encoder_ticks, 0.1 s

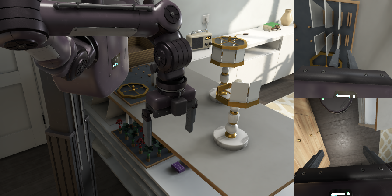R joints 159 54 -143 125 -78 33 -170, 383 -277 1161, 0 0 -100, 69 72 0, 110. L joints 23 110 -93 75 -24 33 -53, 102 733 897, 0 -1 -100, 78 -63 1, 20. Torso joints 805. Base. Camera 519 -871 1594, -27 83 -48, 95 31 -1
3856,2664,417,3468,1165,2423,118,110,2310,3294,986,2896,1780,2419,1443,20,805,0,0,2048

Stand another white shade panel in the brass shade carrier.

3856,2665,416,3468,1164,2422,116,110,2319,3264,942,2853,1818,2430,1456,20,806,0,0,2048
